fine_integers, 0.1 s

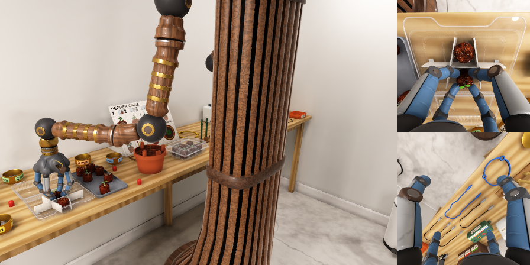R 280 -777 257, 1 0 -100, 100 -7 1, 195, tips 0 -110 179, 109 0 179, 0 109 179, -109 0 179. L 423 586 43, 0 0 -100, -70 72 0, 38, tips 0 30 179, 27 0 178, 0 -28 179, -32 0 178. Base. Camera -740 989 702, 64 -70 -33, -73 -68 3
28025,-77718,25682,22901,21422,53,19540,0,-10959,17892,10939,2,17899,-9,10941,17898,-10940,2,17898,42281,58582,4295,-11822,29086,13,3844,0,2968,17936,2740,35,17837,-2,-2836,17949,-3213,-10,17834,0,0,0

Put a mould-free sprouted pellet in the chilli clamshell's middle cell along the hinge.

28033,-77722,25677,22904,21425,61,19540,0,-10955,17894,10935,2,17900,-12,10935,17901,-10935,2,17901,42424,58660,4320,-11824,29085,10,2408,0,2868,17936,2640,35,17837,-2,-2636,17949,-3113,-10,17834,-3,-1,-1
